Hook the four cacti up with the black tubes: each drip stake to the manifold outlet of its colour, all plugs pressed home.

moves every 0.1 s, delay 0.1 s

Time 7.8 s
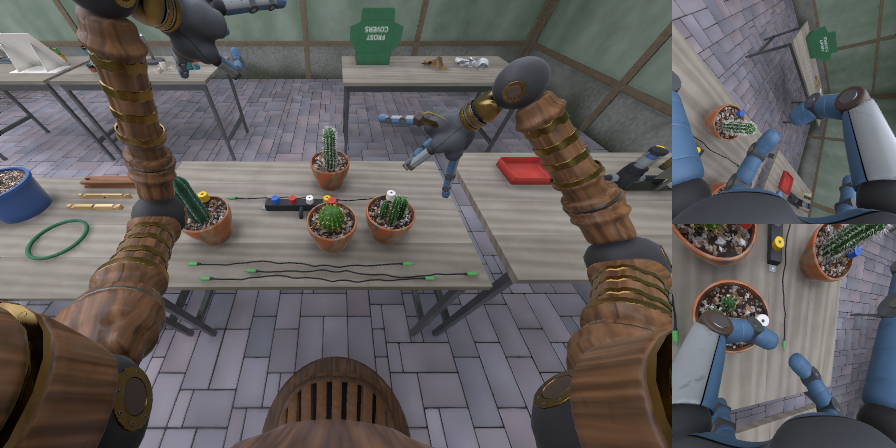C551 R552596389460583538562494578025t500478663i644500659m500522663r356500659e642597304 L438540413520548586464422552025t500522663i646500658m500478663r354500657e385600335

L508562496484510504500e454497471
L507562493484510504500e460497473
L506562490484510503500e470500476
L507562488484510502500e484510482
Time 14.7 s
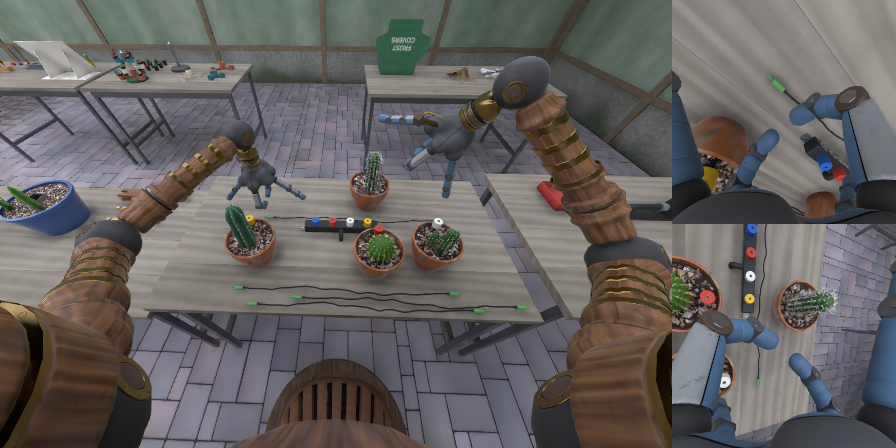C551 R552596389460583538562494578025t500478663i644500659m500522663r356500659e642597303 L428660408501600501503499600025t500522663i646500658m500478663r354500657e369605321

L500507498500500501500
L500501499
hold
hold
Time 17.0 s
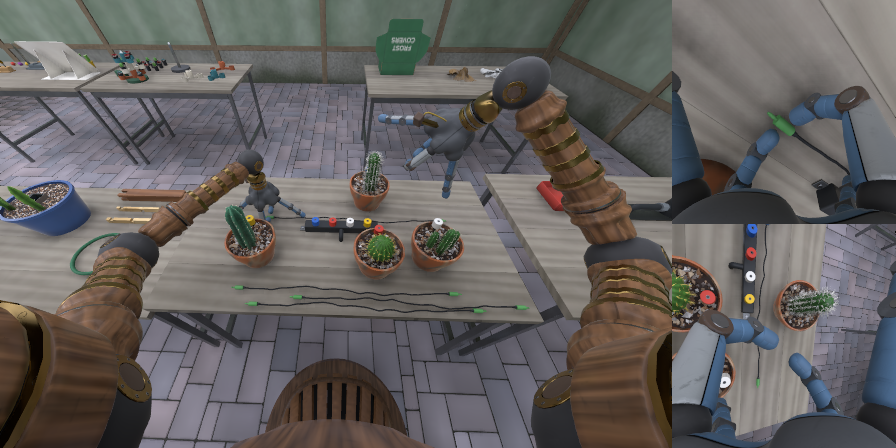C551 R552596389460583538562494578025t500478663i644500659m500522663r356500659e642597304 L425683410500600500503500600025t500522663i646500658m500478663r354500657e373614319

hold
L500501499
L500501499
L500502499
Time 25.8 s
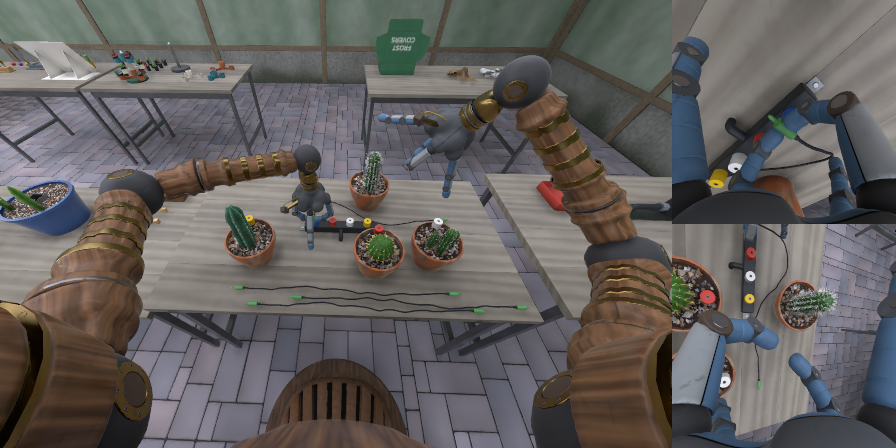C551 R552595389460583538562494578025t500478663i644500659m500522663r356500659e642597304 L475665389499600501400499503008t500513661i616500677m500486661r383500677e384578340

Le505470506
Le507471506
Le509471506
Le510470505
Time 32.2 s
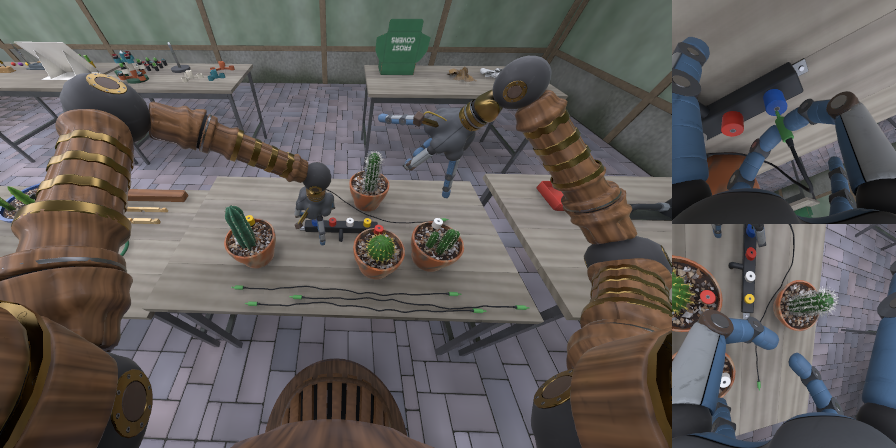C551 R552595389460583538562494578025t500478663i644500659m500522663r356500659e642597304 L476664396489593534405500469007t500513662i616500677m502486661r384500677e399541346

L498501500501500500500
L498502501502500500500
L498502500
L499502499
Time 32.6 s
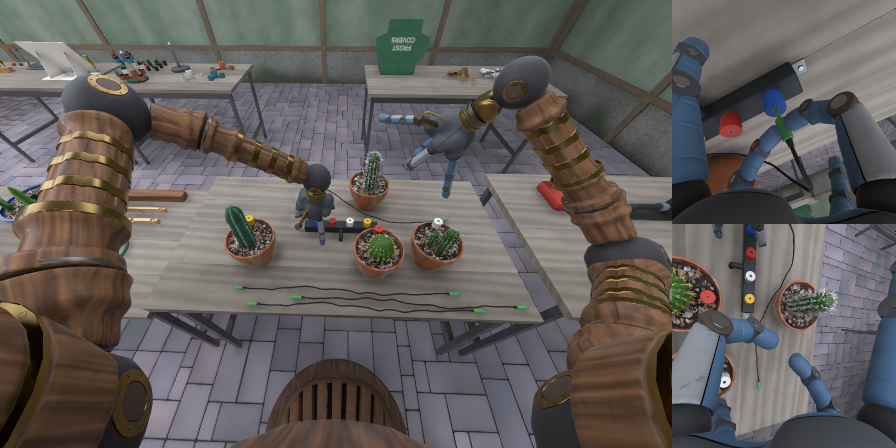C551 R552595389460583538562494578025t500478663i644500659m500522663r356500659e642597304 L475665396489593535405500469007t500513662i616500677m502486661r384500677e399542346

L499502499
L499503498
L500503497
L500503497
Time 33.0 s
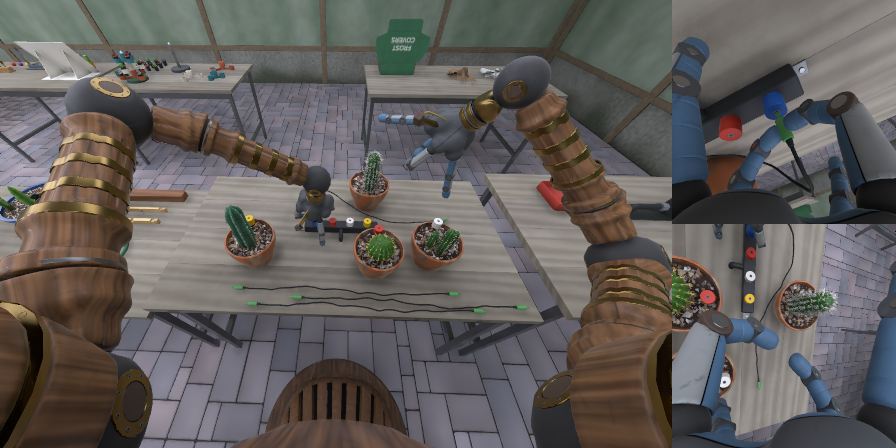C551 R552595389460583538562494578025t500478663i644500659m500522663r356500659e642597304 L475666396489593536405500469008t500513662i616500677m501486661r384500677e399543346

hold
hold
hold
hold
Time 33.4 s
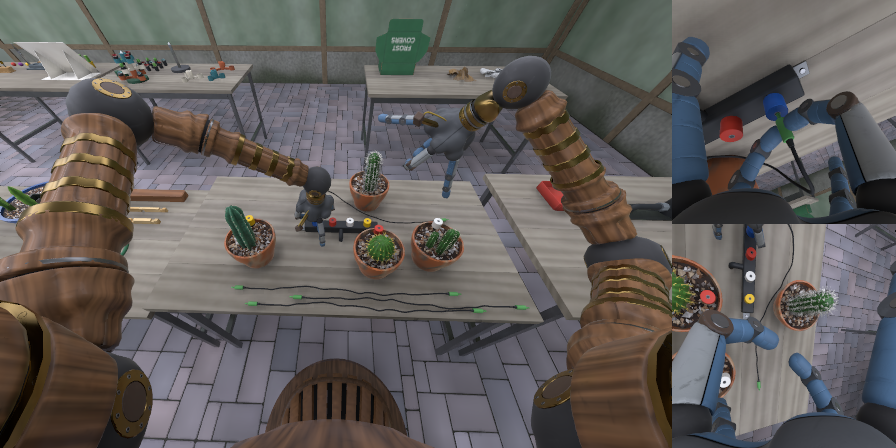C551 R552595389460583538562494578025t500478663i644500659m500522663r356500659e642597304 L475666396489593536405500469008t500513662i616500677m500486661r384500677e399543346

hold
L500503497t500481483m500529473
L500505496t500478481m500532469
L500508497500500500500t500478480m501533468
L500511497i499500500
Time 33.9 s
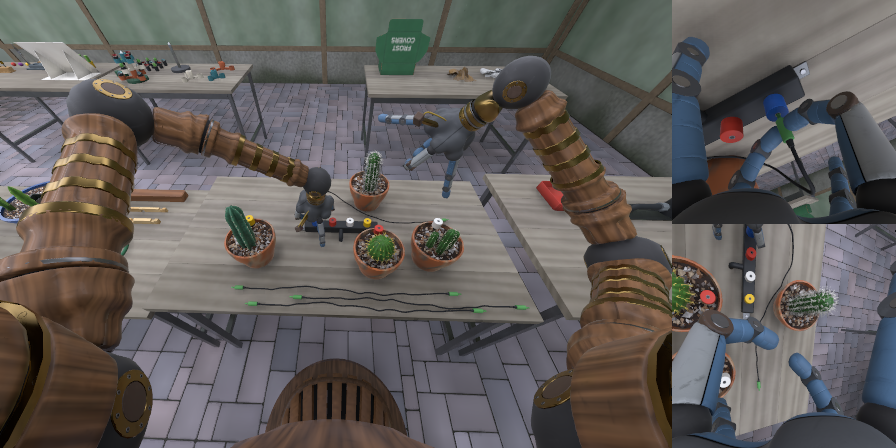C551 R552595389460583538562494578025t500478663i644500659m500522663r356500659e642597304 L476667396489593536405500469008t500513661i616500677m499486661r384500677e400544347

L500514497
L499515499
L499514500
L499511500m500532470
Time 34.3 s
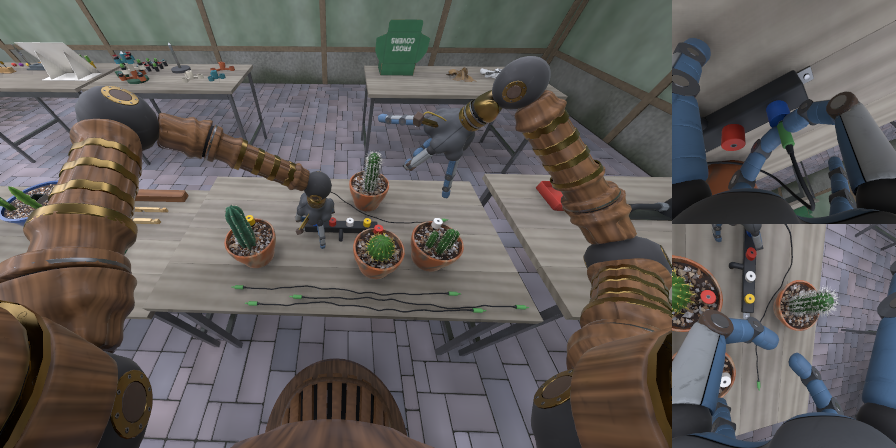C551 R552595389460583538562494578025t500478663i644500659m500522663r356500659e642597304 L476670396489593536405500469006t500512659i615500677m500486659r384500677e400547348

L499510499
L499509499
L499506499e505502502
L499502499
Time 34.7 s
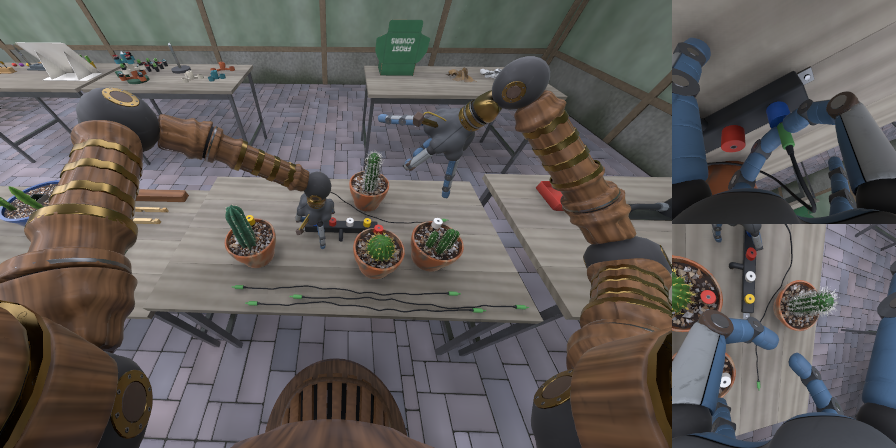C551 R552595389460583538562494578025t500478663i644500659m500522663r356500659e642597304 L476670396489593536405501469006t500512659i615500677m500486659r384500677e400546348

L499500499
L499498499
hold
hold
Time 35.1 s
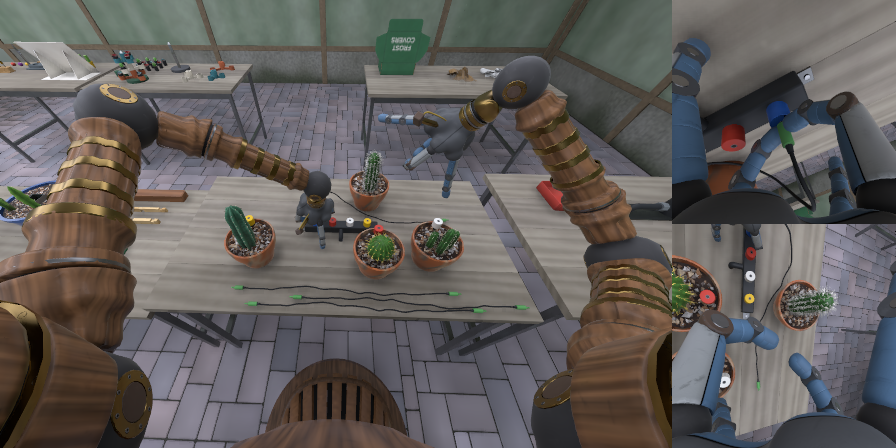C551 R552595389460583538562494578025t500478663i644500659m500522663r356500659e642597304 L476669395489593536405500469006t500512660i615500677m500486661r384500677e400545347

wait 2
L499499499t500489491m500519486
Lt500500499m500501500
L499498499t500501500m500499500
L499497499t500501500
L499492499t500501499m500499499
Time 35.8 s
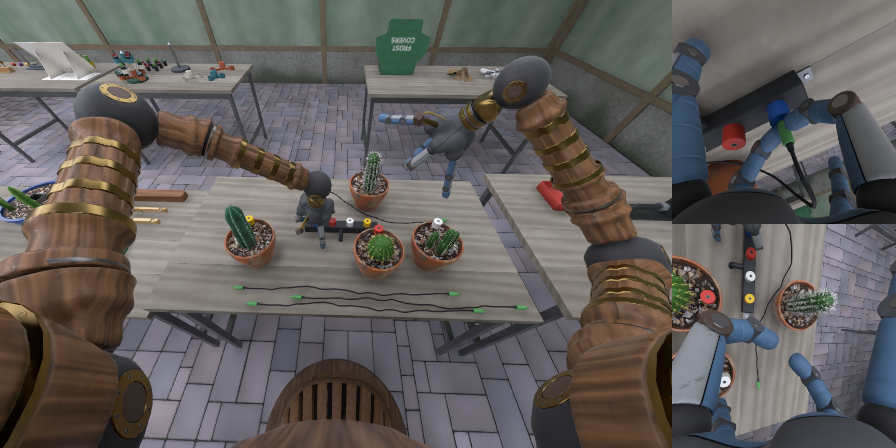C551 R552595389460583538562494578025t500478663i644500659m500522663r356500659e642597304 L476669395489593536405500469010t500514661i615500677m500484662r384500677e400545347

L500486499
L500484499
L500486499
L500491499
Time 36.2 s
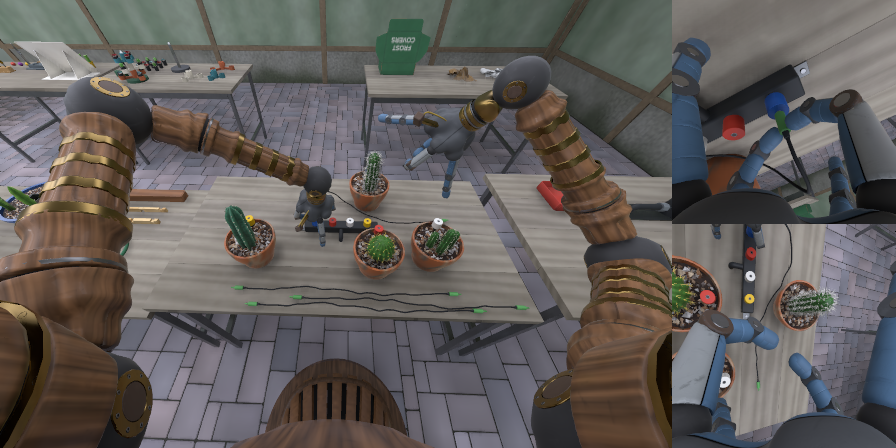C551 R552595389460583538562494578025t500478663i644500659m500522663r356500659e642597304 L476664395489593536405500469012t500516660i615500677m500484661r384500677e399541346

Lt500501501i510500495r490500495
Lt500502502i517500491m500499501r481500489
Lt500503502i517500491m500498501r477500486
Lt500499502i523500484m500500502r478500485
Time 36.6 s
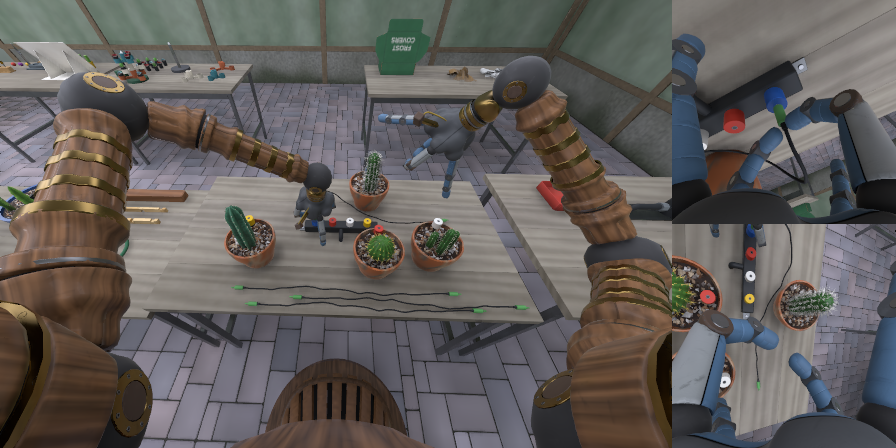C551 R552595389460583538562494578025t500478663i644500659m500522663r356500659e642597304 L476662395489593536405500469014t500517661i627500671m500483661r372500671e399541346

Lt500496501m500503501
L498499499m500504501
Lt500495500m500505500
Lt500495500m500505500
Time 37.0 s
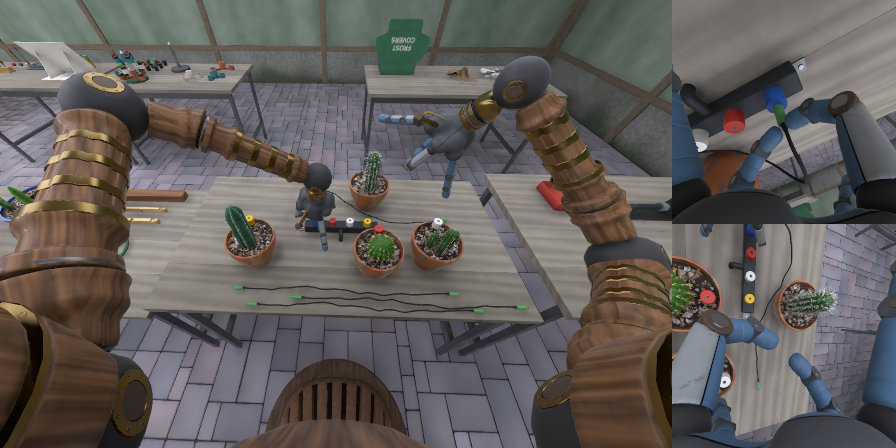C551 R552595389460583538562494578025t500478663i644500659m500522663r356500659e642597304 L476662395489593536405500469008t500514663i645500658m500485663r355500658e399541345

Lt500498500m500502500
Lt500491492i497500503m500514488r502500502
Lt500483483i493500506m500527474r506500505
Lt500477476m500535462r507500506
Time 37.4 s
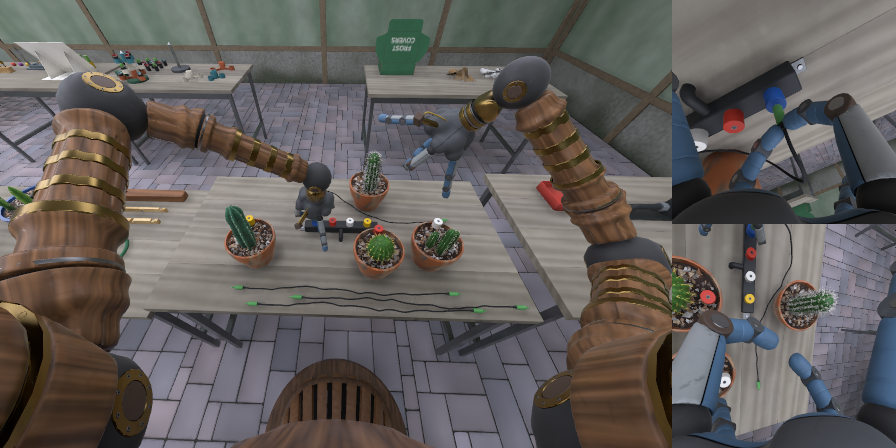C551 R552595389460583538562494578025t500478663i644500659m500522663r356500659e642597304 L476662395489593536405500469006t500512664i645500659m500486664r355500659e399541346

Li492500506r508500506
Lt500476476i492500506m500536462r508500506
Li492500506r508500506
Li492500505r508500505
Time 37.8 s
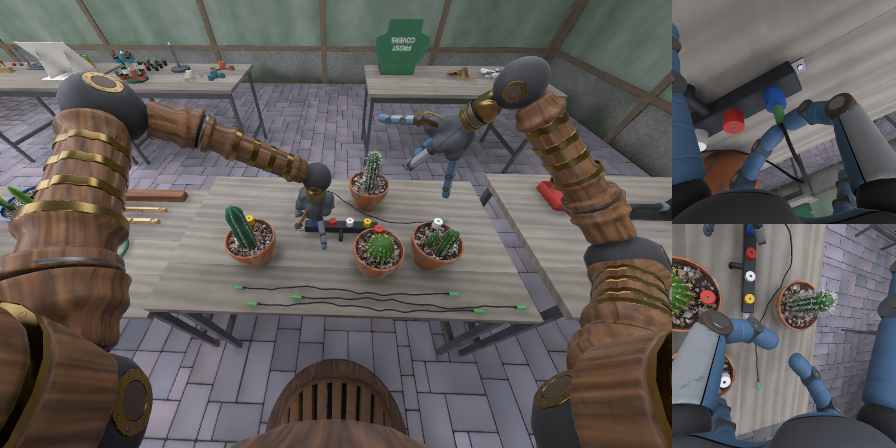C551 R552595389460583538562494578025t500478663i644500659m500522663r356500659e642597304 L476662395489593536405500469006t500512663i635500666m500486664r365500666e399541346

Li492500505r508500505
Li492500505r508500505
Li492500505r508500505
Li492500504r507500504
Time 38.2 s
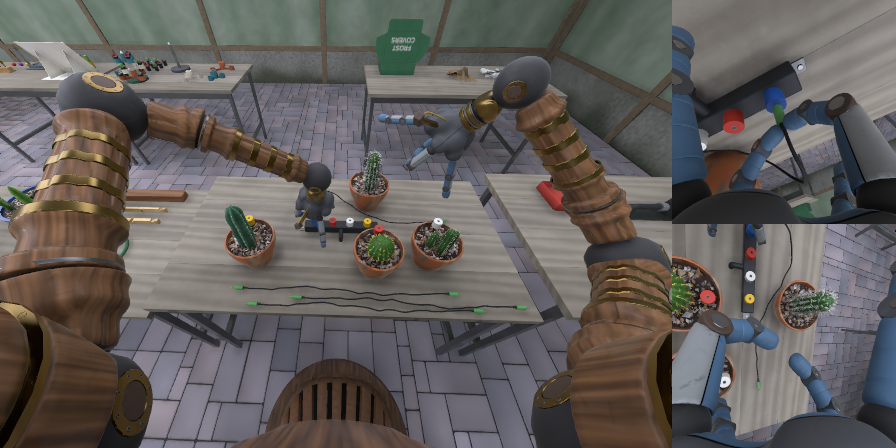C551 R552595389460583538562494578025t500478663i644500659m500522663r356500659e642597304 L476662395489593536405500469006t500512663i626500672m500486664r374500672e399541346

hold
hold
L500501498i496500502r502500501
hold
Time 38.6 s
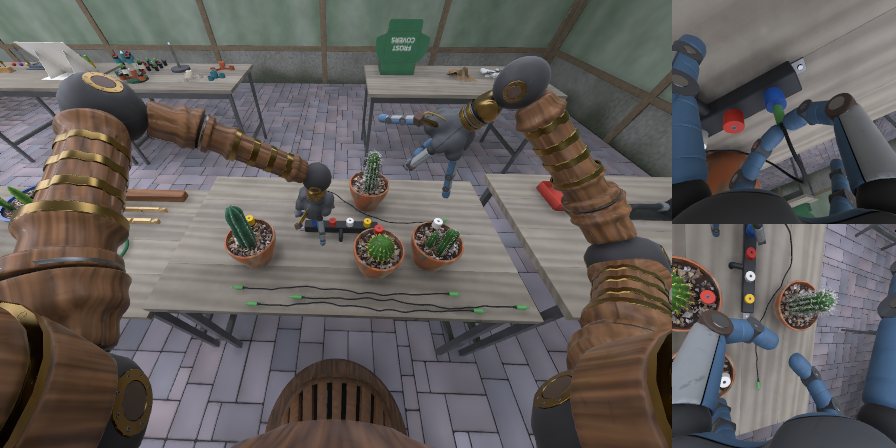C551 R552595389460583538562494578025t500478663i644500659m500522663r356500659e642597304 L476662395489593536405500469006t500512663i619500676m500486664r380500675e399541346

L500503498e505502502
L499506498
L499509498
L499513499
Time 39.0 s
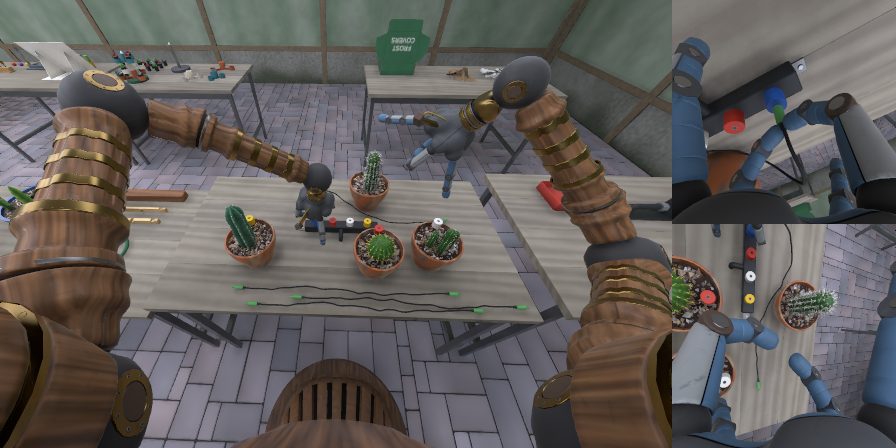C551 R552595389460583538562494578025t500478663i644500659m500522663r356500659e642597304 L476662395489593536405500469006t500512663i616500677m499486664r381500676e399541346

L499515499
L499515499
L499516498
L499515498t500476478m502536464r501500500
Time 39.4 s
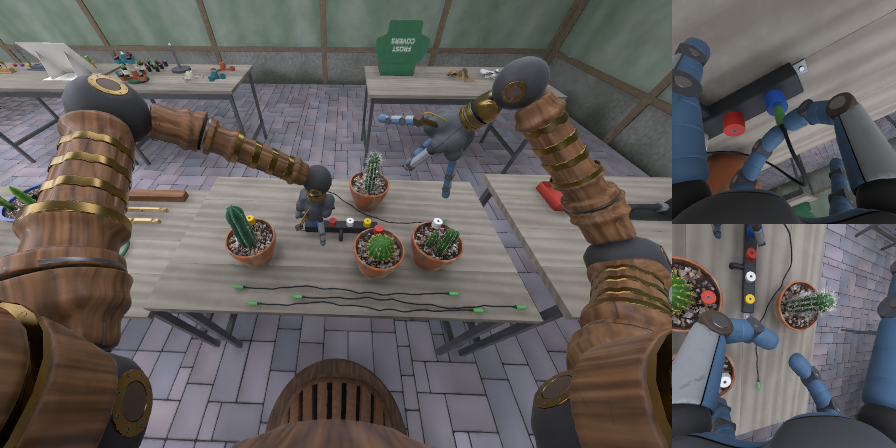C551 R552595389460583538562494578025t500478663i644500659m500522663r356500659e642597305 L476664396489592537405501469007t500513662i616500677m498486663r381500676e400542347

L499511498
L499508498
L499507498r502500501
hold
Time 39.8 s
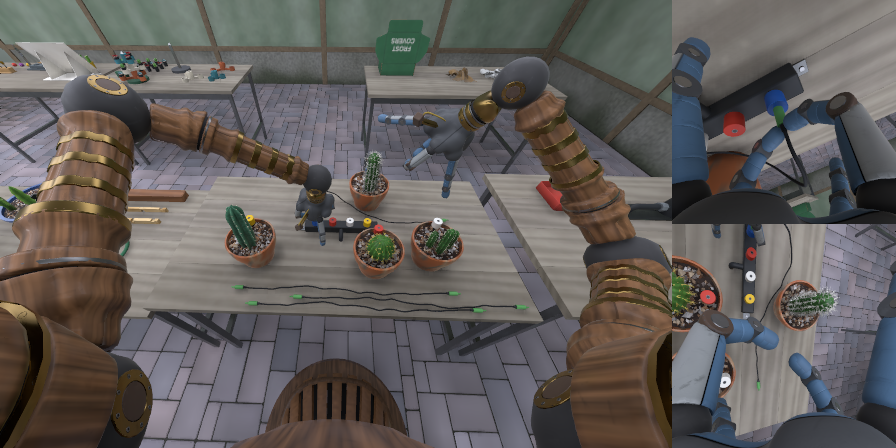C551 R552596389460583538562494578025t500478663i644500659m500522663r356500659e642597305 L476663396489593536405500469007t500513662i616500677m498486663r382500676e399542346

hold
hold
R499491499501501497500 L499503498t500481484m501529474
R500481500503502494500 L499499498t500493495m501511492
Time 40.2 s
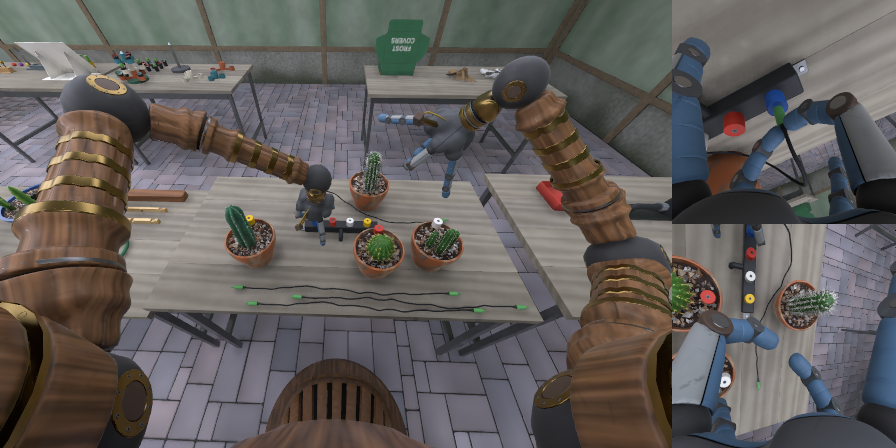C551 R552595389460584538562494578025t500478663i644500659m500522663r356500659e642595305 L476663396489593536405500469007t500513662i616500677m498486663r384500677e399542346

R502467502506504488500 L499498499t500501500m500500499
R504455504509505482500e498440520 Lt500502500m500499500
R505448505510506479500e497431519 Lt500502500m500497500
R505451506510506480500e493435516 L499499498t500503499m500496500
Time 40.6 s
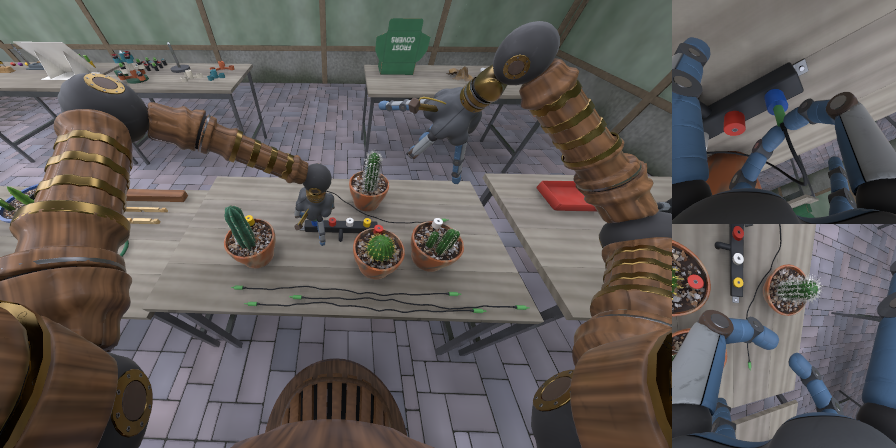C551 R555580391481585549563473573025t500478663i644500659m500522663r356500659e642572311 L476663395489593536405500469008t500514663i615500677m498486663r384500677e399541345

R504465505508505486500e494445507 L500498497t500508500i515500492m501492500r485500492
R503479504505503491500e500458498 L501496495i520500488r483500490e505497501
R502491501e501478497 L503490489501499499500i521500487r483500490
L506483483501498498500i516500489m501498500r485500489
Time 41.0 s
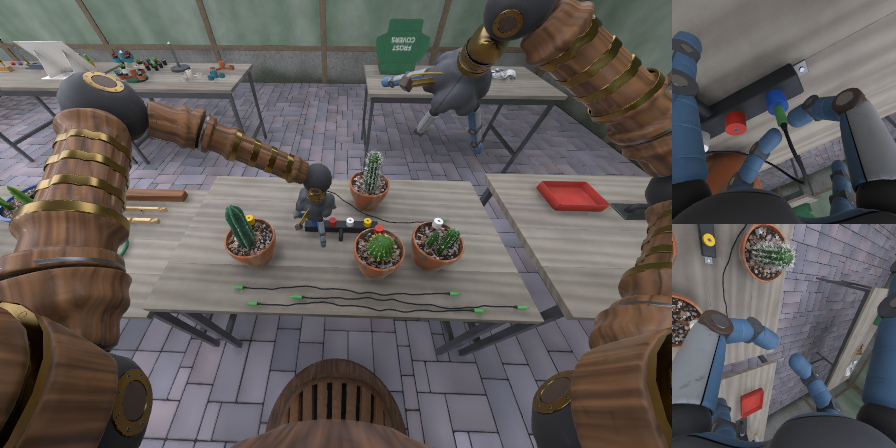C551 R558566394500582557560454565025t500478663i644500659m500522663r356500659e641553312 L477662394489593536405501469023t500522663i630500670m499479663r371500670e400539345

L508475480502495494500i512500491r487500490
L510466482504493490500r490500492
L512458493506490486500i504500496r494500495e483485488
L515453506507488483500e481486487
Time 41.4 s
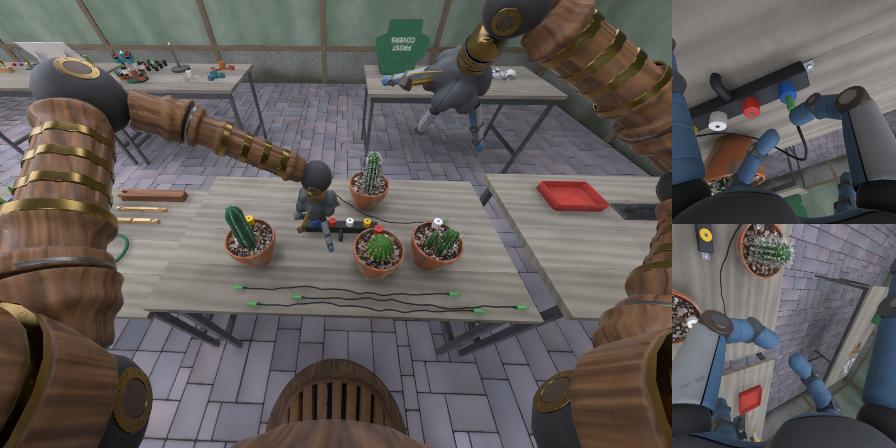C551 R558566394500582557560454565025t500478663i644500659m500522663r356500659e641554312 L481649386496592540409513461025t500522663i644500659m500478663r356500659e393532341

L520459513507486480500e482498491
L524469513506485479500i501500499
L531477512505484478500
L534483511503485479500
